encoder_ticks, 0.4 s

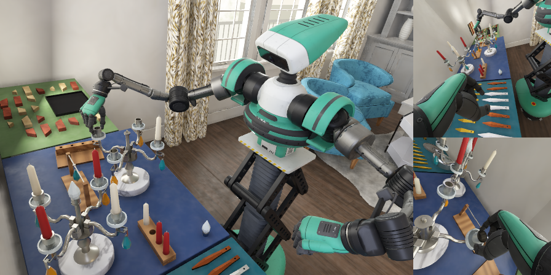R joints 50 40 -1 65 55 -90 -37, 575 -447 264, -3 3 -100, 89 45 -1, 20, tips 14 22 124, 15 71 126, 7 44 71, -10 42 62, -22 39 56. L joints 56 77 -36 78 123 -102 -54, 399 421 348, -23 -17 -96, -40 91 -6, 14, tips 16 -26 124, 15 -67 125, 6 -43 74, -10 -40 66, -21 -39 59. Torso joints 342. Base. Camera 897 590 891, -56 -64 -52, -78 62 9
2619,2504,2037,2783,2679,1027,1626,20,14,22,124,15,71,126,7,44,71,-10,42,62,-22,39,56,2687,2925,1641,2936,3445,891,1429,14,16,-26,124,15,-67,125,6,-43,74,-10,-40,66,-21,-39,59,342,0,0,2048

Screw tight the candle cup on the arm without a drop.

2811,2480,1961,2488,2750,928,1243,20,15,22,124,15,71,125,6,43,75,-10,42,64,-22,39,59,2686,2926,1641,2938,3446,891,1429,13,15,-26,124,15,-67,125,7,-43,74,-10,-40,65,-22,-39,59,342,0,0,2048
